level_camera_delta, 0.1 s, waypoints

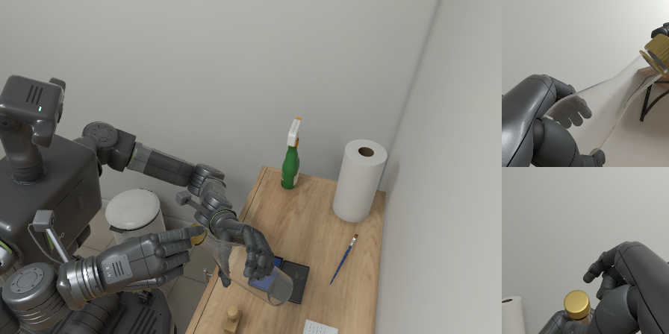R -108 489 377, 62 41 67, 72 -63 -28, 34, tips 15 13 124, 15 80 125, 6 44 74, -10 41 66, -21 39 60. L -23 592 364, -1 13 -99, -73 67 9, 40, tips 15 -18 123, 20 -74 125, 4 -72 125, -12 -75 121, -29 -81 109. Camera 1666, 0 67 74, 100 0 0

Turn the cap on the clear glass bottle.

R497501503517552510501t500500500i500500500m500500499r500500500l500500500 L500499499500500500485t501469493i500519495m501512495r500504499l500502500
